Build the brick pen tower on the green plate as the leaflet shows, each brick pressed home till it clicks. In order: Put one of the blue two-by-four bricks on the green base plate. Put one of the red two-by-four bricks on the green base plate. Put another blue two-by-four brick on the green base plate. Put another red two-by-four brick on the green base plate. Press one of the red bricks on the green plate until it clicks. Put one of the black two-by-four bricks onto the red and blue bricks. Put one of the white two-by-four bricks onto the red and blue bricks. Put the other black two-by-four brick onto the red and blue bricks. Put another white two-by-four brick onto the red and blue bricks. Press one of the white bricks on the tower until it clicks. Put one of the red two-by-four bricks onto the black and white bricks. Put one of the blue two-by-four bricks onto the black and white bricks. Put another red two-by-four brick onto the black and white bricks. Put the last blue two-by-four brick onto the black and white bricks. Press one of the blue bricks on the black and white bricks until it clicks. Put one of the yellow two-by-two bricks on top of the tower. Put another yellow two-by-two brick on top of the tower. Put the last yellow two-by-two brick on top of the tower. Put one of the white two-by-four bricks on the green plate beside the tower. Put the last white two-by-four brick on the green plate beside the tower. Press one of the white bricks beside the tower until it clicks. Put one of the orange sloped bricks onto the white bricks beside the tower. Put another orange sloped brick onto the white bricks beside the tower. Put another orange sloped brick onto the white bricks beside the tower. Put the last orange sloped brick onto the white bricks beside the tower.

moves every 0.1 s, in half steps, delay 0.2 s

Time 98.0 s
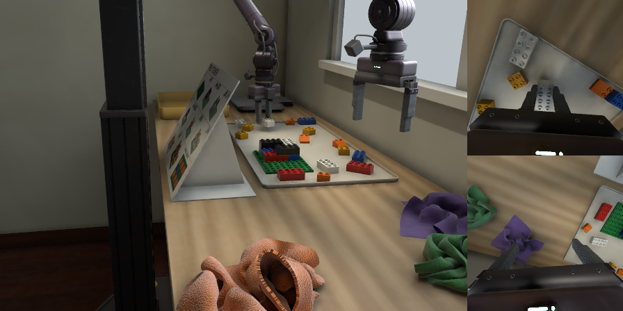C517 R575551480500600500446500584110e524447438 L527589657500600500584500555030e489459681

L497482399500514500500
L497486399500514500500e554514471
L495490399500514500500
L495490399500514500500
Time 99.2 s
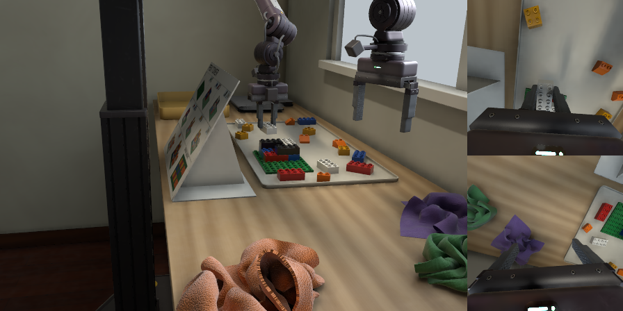C517 R575551480499600500446500584110e524447438 L525578588500600500597500525030e518472656

L497500420500510500500
L495504436500510500500
L497508460
L497510481498502499500
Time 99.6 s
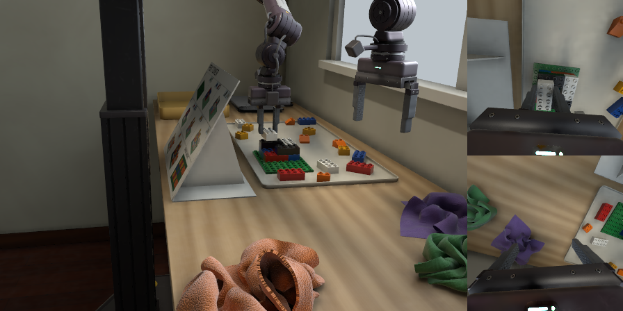C517 R575551480499600500446499584110e524447438 L525578568500600500599500516030e527476637

L497508495498502499500
hold
hold
hold
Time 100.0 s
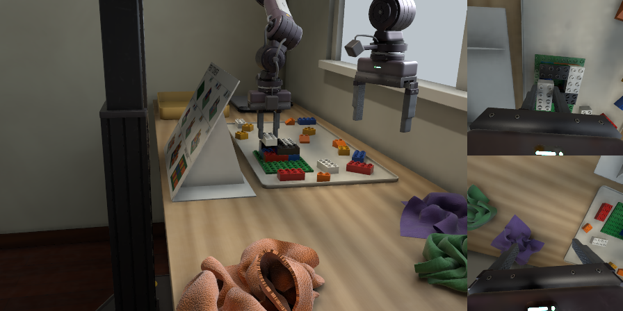C517 R575551480500600500446500584110e524447438 L525580564500600500599500514030e528478631

hold
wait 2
L499498504
hold
hold
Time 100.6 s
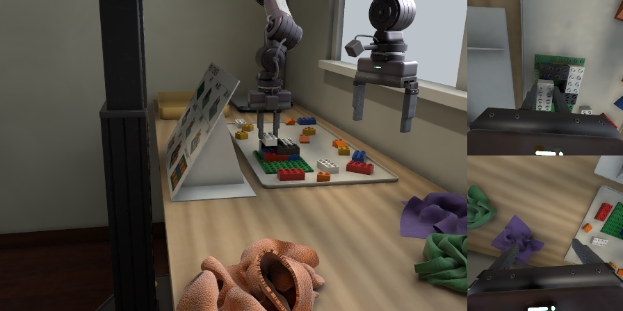C517 R575551480500600500446500584110e524447438 L525580564500600500599500514030e528478631

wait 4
L496504499
L495508495500502500500
L497512497
L498516499
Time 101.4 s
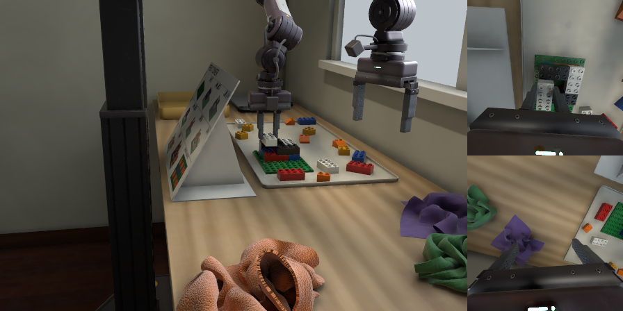C517 R575551480500600500446500584110e524447438 L525581564500600500599500513030e528478631

L499516502
L500514506
L498512506
L498508501
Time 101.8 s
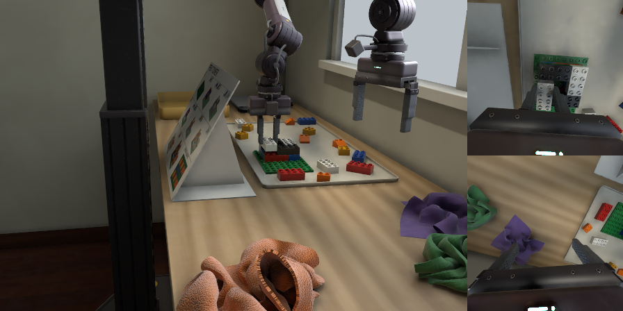C517 R575551480499600500446500584110e524447438 L525584564500600500599500513030e527480630

L498506501
L499508502
L499510502
L499516502
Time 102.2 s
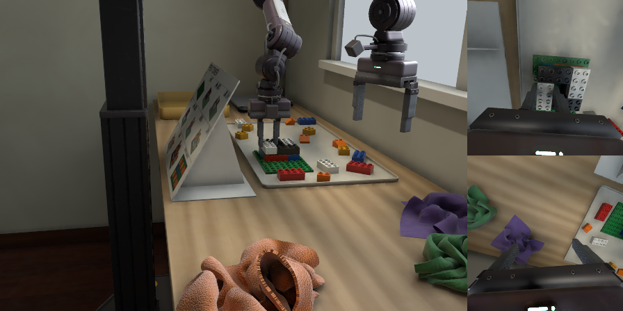C517 R575551480500600500446500584110e524447438 L525586564500600500599500513030e527481630

L499518502
L499518502
hold
hold
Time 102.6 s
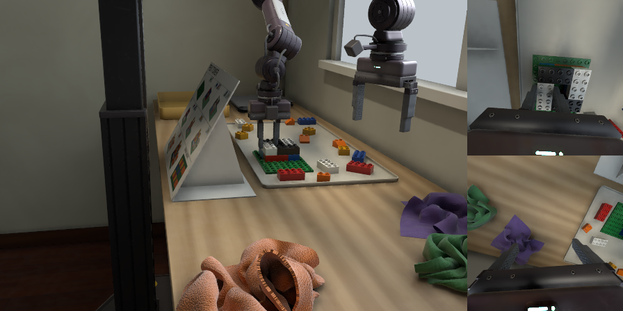C517 R575551480500600500446500584110e524447438 L525587564500600500599500513030e527481630

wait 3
L498508501
L498500501500500500510
hold
hold
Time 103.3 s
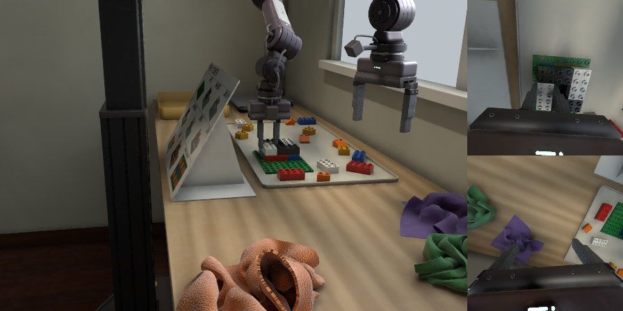C517 R575551480499600500446500584110e524448438 L525587564500600500599500513030e527481629

L498498501
L498496501
L499490502
L499482502
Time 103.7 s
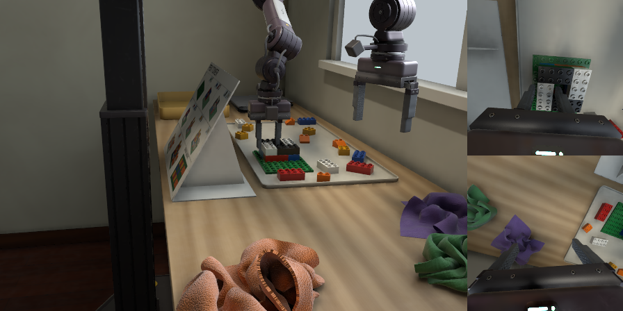C517 R575551480500600500446500584110e524448438 L525587564500600500599500513040e527481629

L498478501
L498478499
L499486487
L500494479
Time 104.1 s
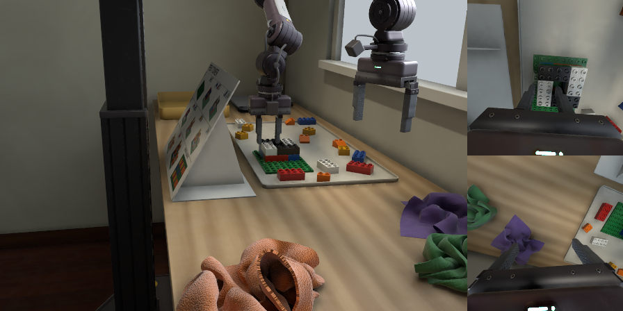C517 R575551480500600500446500584110e524447438 L525583564500600500599500513040e527480630

L499500483
hold
hold
L499498504500500500473
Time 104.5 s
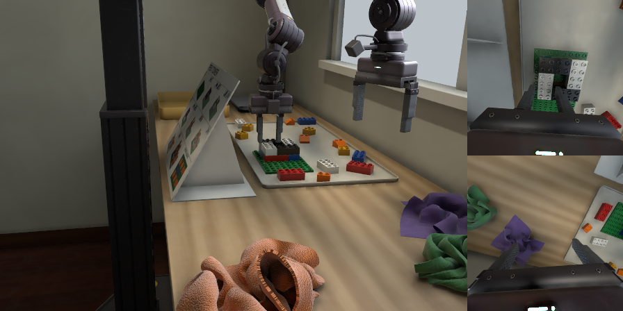C517 R575551480500600500446499584110e524447438 L525582560500600500599500513040e528480627

hold
hold
hold
hold
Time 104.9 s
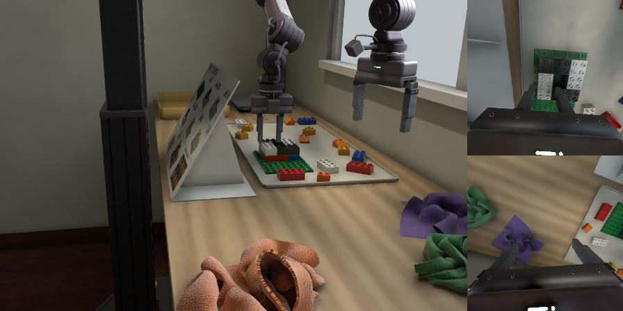C517 R575551480500600500446500584110e524447438 L525582561500600500599500513040e528480627

hold
hold
hold
L498500501
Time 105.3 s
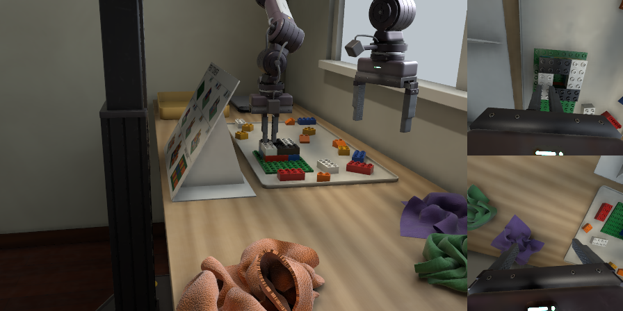C517 R575551480500600500446500584110e524447438 L525582561500600500599500513013e528480627

L498504501
L498510501
L498514501
L498516501
L498520501
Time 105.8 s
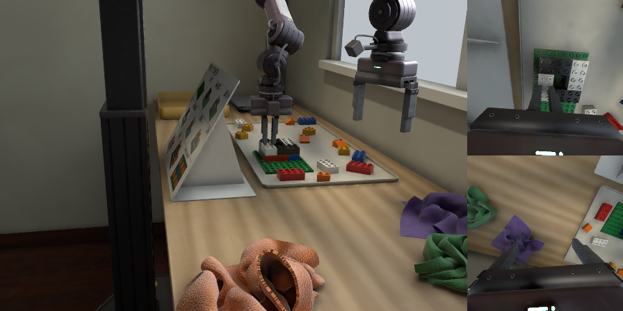C517 R575551480500600500446500584110e524447438 L525583561499600500599501513013e528480627

L498526501
L498528501500500500500
hold
hold
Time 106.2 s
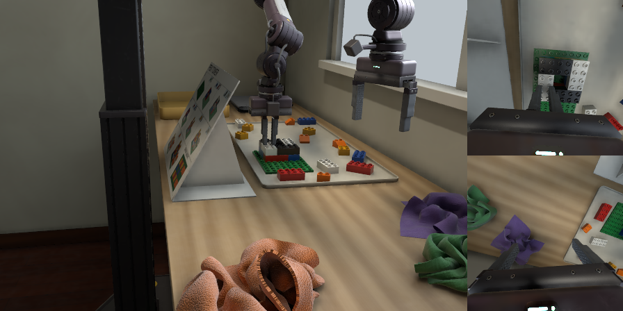C517 R575551480500600500446500584110e524447438 L525583561500600500599500513013e528480627

hold
hold
R501504511500492500460 L498516501
R502510521500480500460 L498502506
R506520539500462500460 L497478520
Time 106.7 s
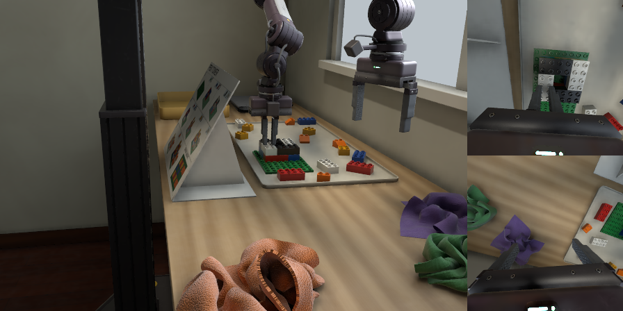C517 R575551480500600500445500584110e525448438 L525583561500600500599500513013e528480627

R507528558500444500500 L493454540
R505534572501434498500 L490450566
R505538578501428498460e557514555 L487462590500498500500
R508542577499426498464 L487474600
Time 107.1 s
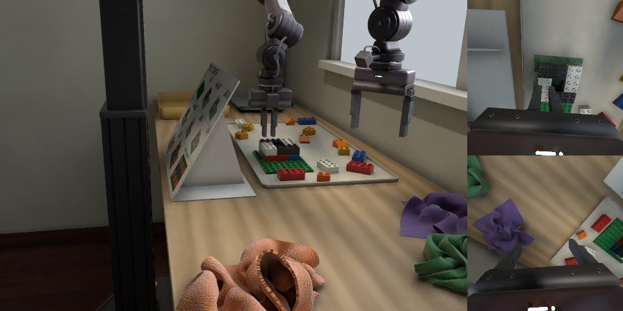C517 R577557490499600500420499560089e531450443 L525577566500600500599500513013e528478632

R510542575501426498500 L489482601
R508544575500426500500 L489488601500498500500
R509542573500426500500 L489490601
R510542575500426500500e541520582 L488490603
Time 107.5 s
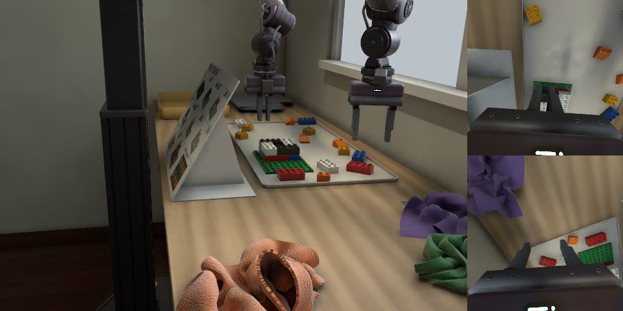C517 R579567507499600500400499507053e542454456 L523572588500600500599500514013e522469652

R510542577501426498500e538516587 L486490602
R508542577501426498500 L489490601500498500500
R507540571500428500500 L489490601
R508534560500438500500 L489490601
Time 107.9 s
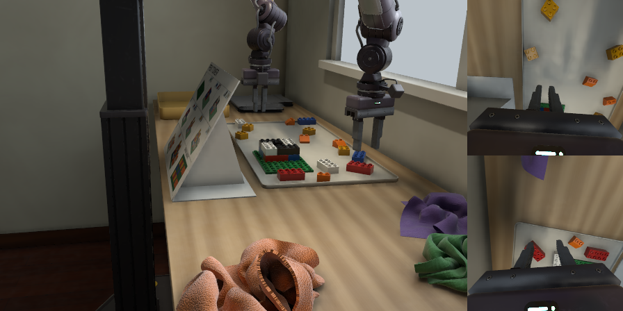C517 R582577524500600500413499451046e552458473 L520569611500600500599500515013e508461671

R507526550501450498500 L487490600
R503518534501466498500 L488490596500498500500
R501510517500480500500 L489490592
R500504506502490501500 L490490580
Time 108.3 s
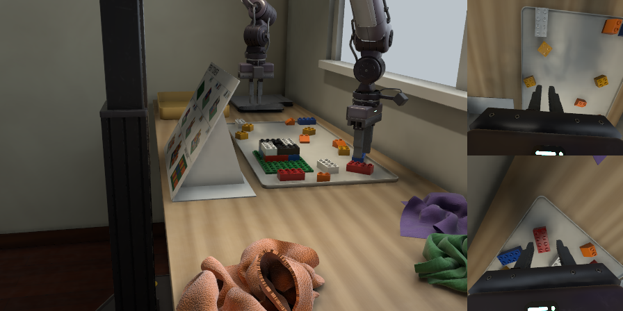C517 R584584537500600499442499418046e555462490 L518567634500600499599500516013e488453683

L492492564
R499500496 L495494542502498501500
L497496526
L499498512
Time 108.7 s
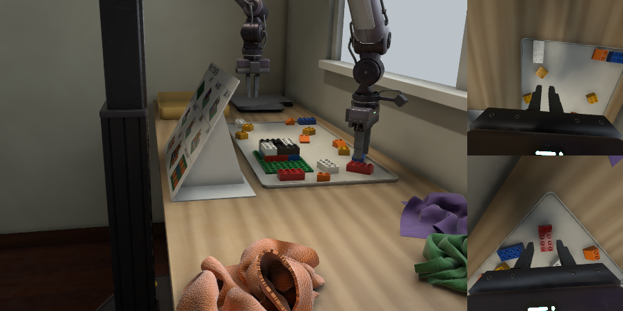C517 R584585539500600500448500415046e555463493 L516566651500600499599500517013e472448687

hold
hold
hold
hold
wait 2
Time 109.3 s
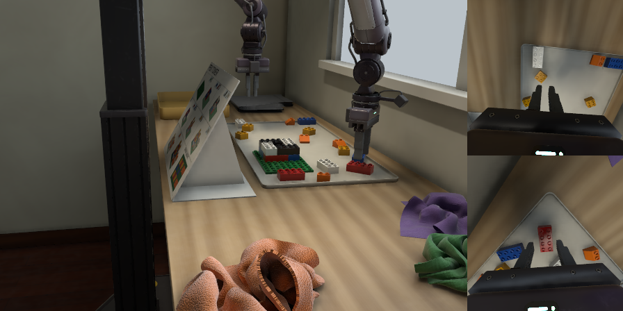C517 R584585539500600500448500415046e555463493 L516566653500600500598500517013e470448687

R497500495 L499498496
R498500493 L500498494
hold
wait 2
R499508498
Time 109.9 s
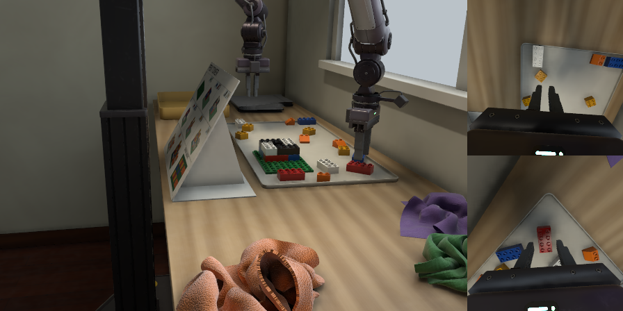C517 R584585538500600500448500415046e555463493 L516566653500600500598500517013e470448687

R499518496
R499526496
R499528498
R499524498
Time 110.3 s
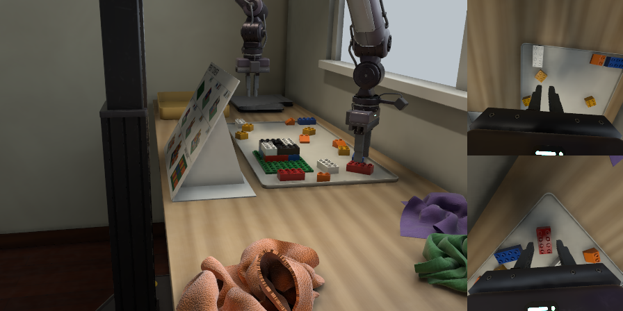C517 R584587538500600500448500415046e555465494 L516566653500600500598500517013e470448687

R497516497
R499508498
hold
hold
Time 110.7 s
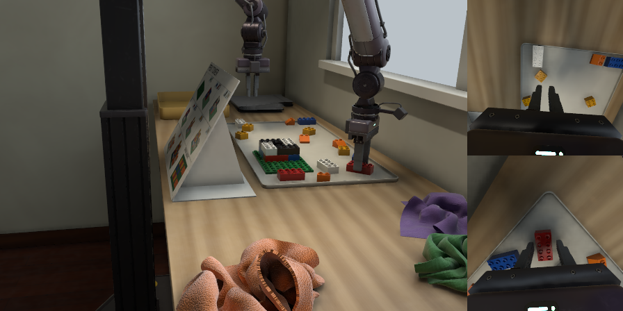C517 R584593538499600500448499415046e554469496 L516566653500600500598501517013e470448687

R496498499500500500460
R496498499500500500460
R498498499501500498460
R499498498501500498460
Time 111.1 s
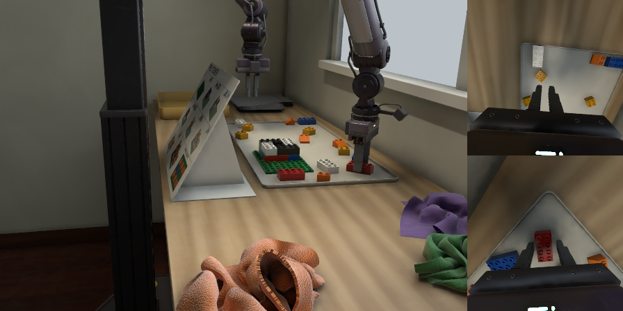C517 R584593538500600500448499415046e554469496 L516566653500600500598500517013e470448687

R499498498500500500469
hold
hold
hold
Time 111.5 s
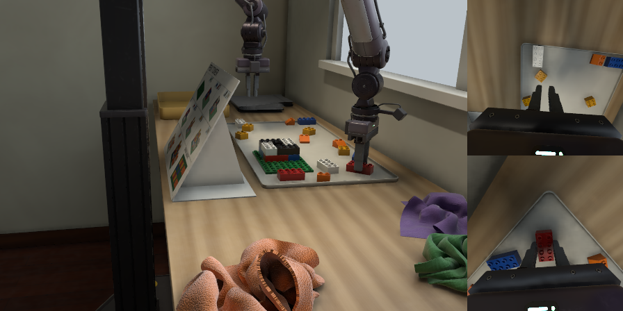C517 R584593538500600500448500415030e554469496 L516566653500600500598500517013e470448687

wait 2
R499488498
R497472497
R491456502500504500500
R477446508500508500500
R452450522500518500500e501484473
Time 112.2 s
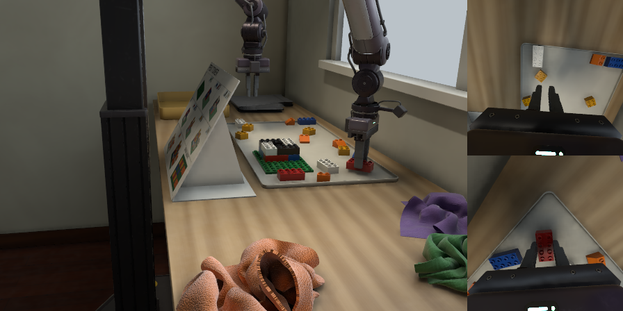C517 R584590538500600500448500415030e554467494 L516566653500600500598501517013e470448687

R428464534500530500500
R414480540500536500500
R411488544499538502500
R409496545499538502500
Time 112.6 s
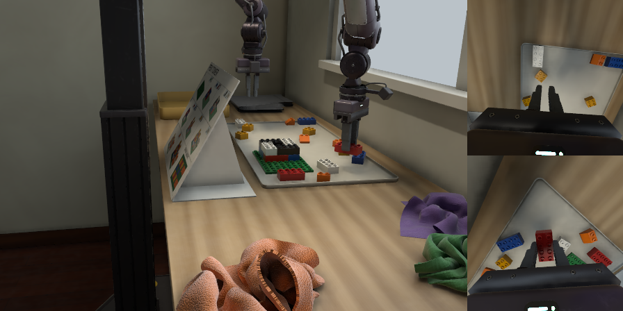C517 R574580543500600500436500423030e555463488 L516566653499600500598501517013e470448687

R409498545500538500500
R409500545500538500500
R409500543500538500500e491532533
R409500543500538500500e489532539
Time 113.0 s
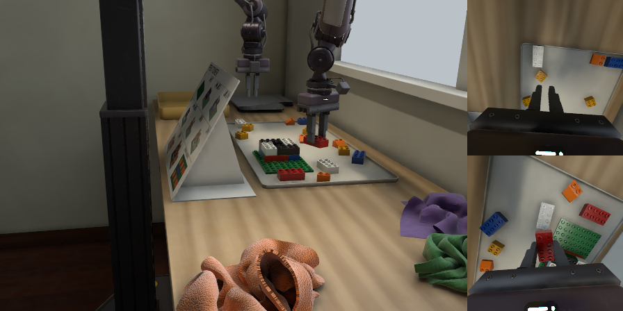C517 R554579553500600499416499445030e553469491 L516566653500600500598501517013e470448687

R412500542500538500500
R426500535500532500500
R440498529502526501500e490518535
R458498517502518501500e496506528
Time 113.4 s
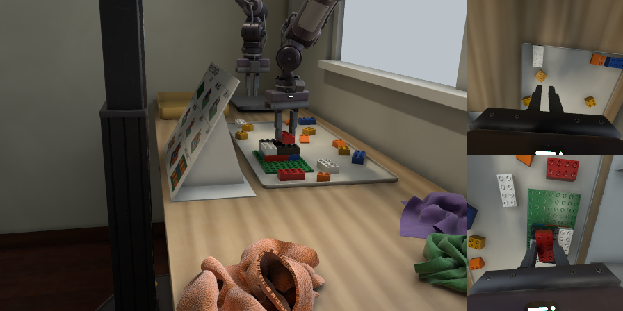C517 R534579563500600499404500472030e550477499 L516566653500600500598500517013e470448687

R475500508500510500500
R489500503 L499498498
hold
hold
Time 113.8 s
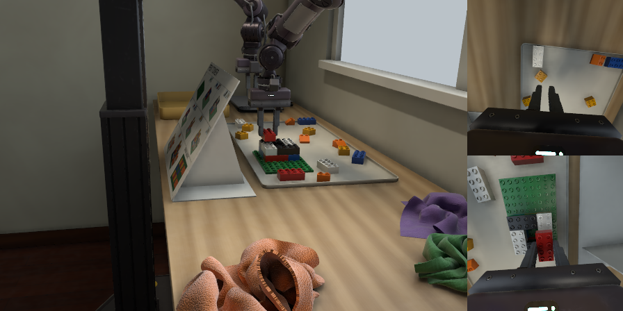C517 R525579568500600500401500486030e549480504 L516566653500600500598500517013e470448687

R499498498
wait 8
R499504498
R499506496
R499508496
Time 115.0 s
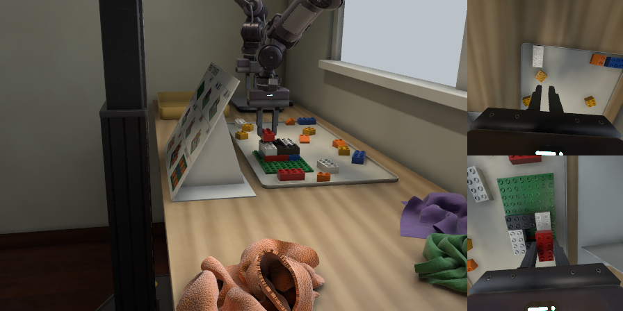C517 R524579568500600500401500486030e549480504 L516566653500600500598500517013e470448687

R499508496
R499508498
R498508499
R499512498
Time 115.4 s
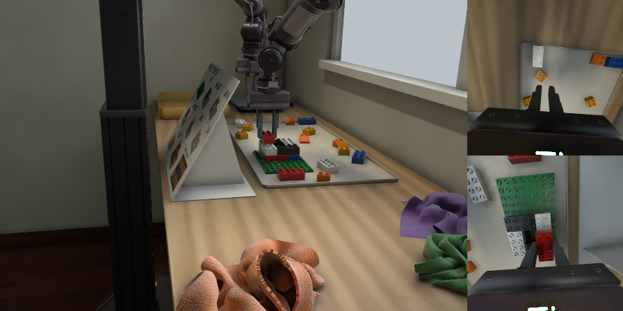C517 R525581568500600500401499486030e548481504 L516566653500600500598500517013e470448687

R499516498
R499520498500502500500
R499524498
hold
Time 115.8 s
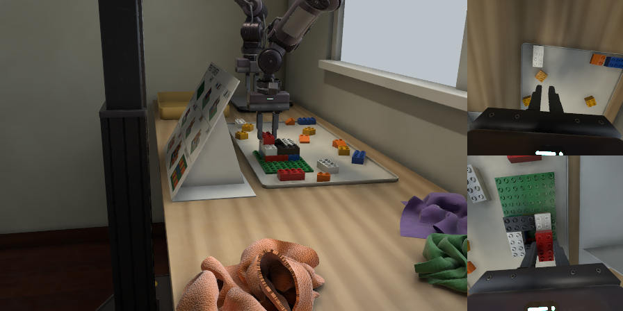C517 R524581568500600500401500486030e548481504 L516565653500600500598500517013e470448687

hold
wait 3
R499510498
R499502498500500500510
R499500498
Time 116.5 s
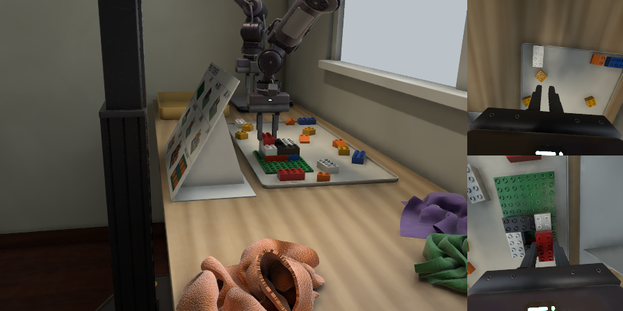C517 R524582568500600500401500486030e548482505 L516566653500600500598500517013e470448687

hold
hold
hold
hold
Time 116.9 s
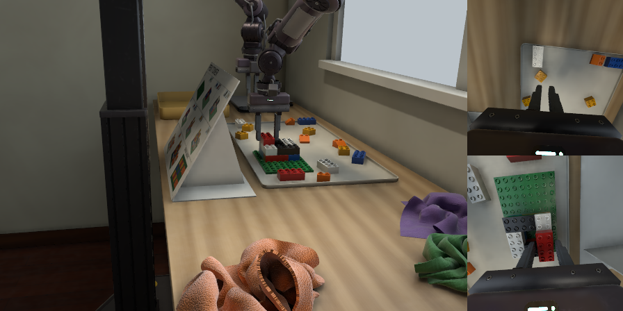C517 R525582568500600500401500486040e548482504 L516566653499600500598501517013e470448687

R499488498
R501476498
R513464497500504500500
R530460496500508500505
R556472493500514500500
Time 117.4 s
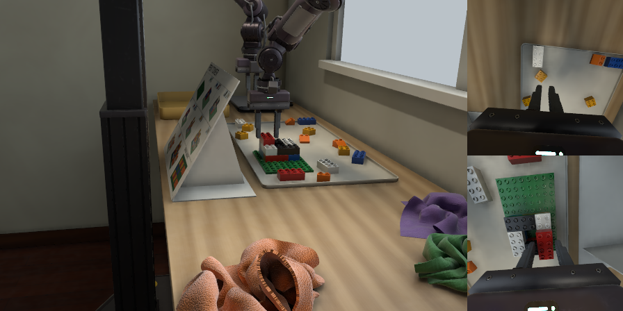C517 R525580568500600500401500486040e548481504 L516565653500600500598500517013e470448687

R580490489500518500500
R593504486500520500500e510480488
R595514487500522500500
R594518489501522498500
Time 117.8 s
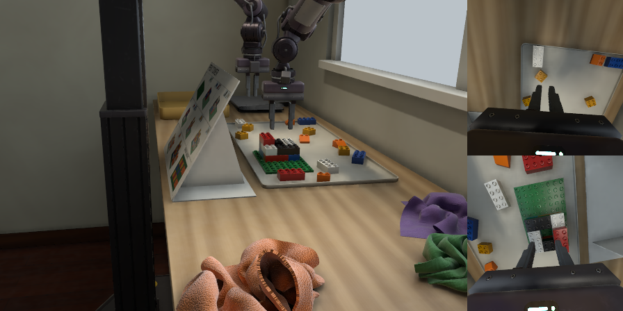C517 R537574567500600499400500496040e551477500 L516566653500600500598500517013e470448687

R590520490502520499500
R591520488502520501500
R593520488500522500500
R592520490501522498500
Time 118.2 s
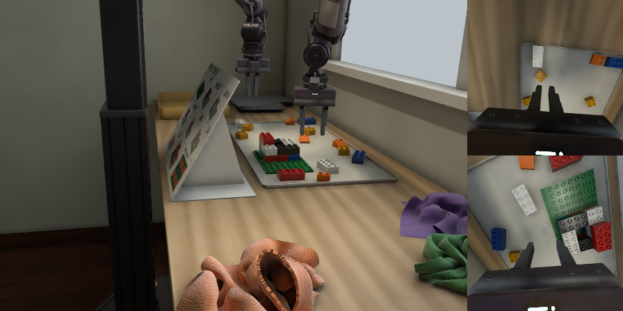C517 R558578565500600500401500513045e551475499 L516566653499600500598501517013e470448687

R586520489501520498500
R574516489501516498500
R558512491500514500500
R540508492500510500500
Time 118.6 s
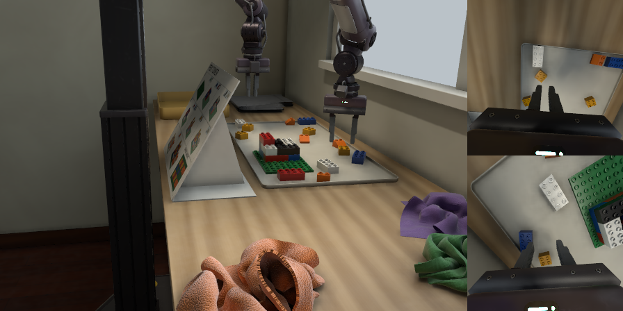C517 R577582563499600500404499527045e551476505 L516566653500600500598500517013e470448687

R522502496501506498500
R507500496
hold
hold
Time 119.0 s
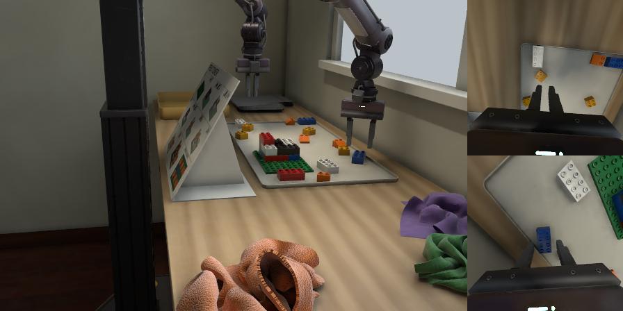C517 R589585561499600500407499536045e550477511 L516566653500600500598500517013e470448687

R499498498
hold
hold
hold
R498508499
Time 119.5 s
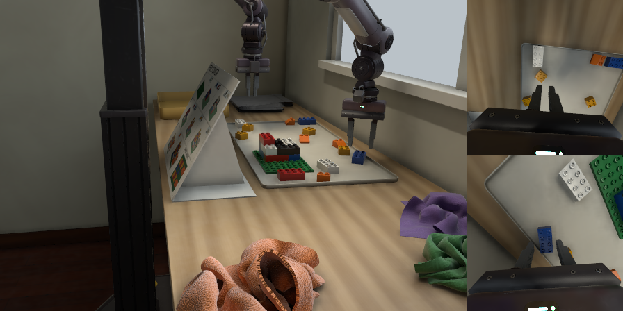C517 R589585561500600500407500537045e550477511 L516566653500600500598500517013e470448687

R499518502
R498526501
R498528501
R498524499
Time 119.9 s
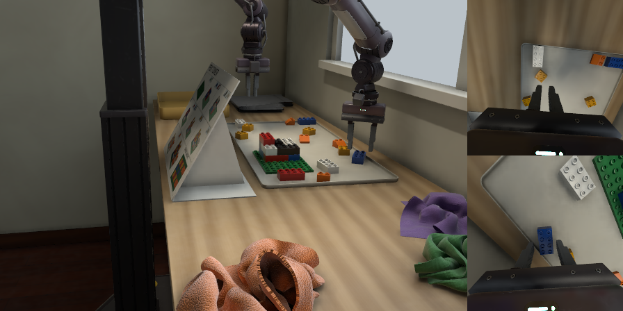C517 R590588562500600500407500537045e549478514 L516566653500600500598500517013e470448687

R497516497
hold
hold
R497498497500500500460
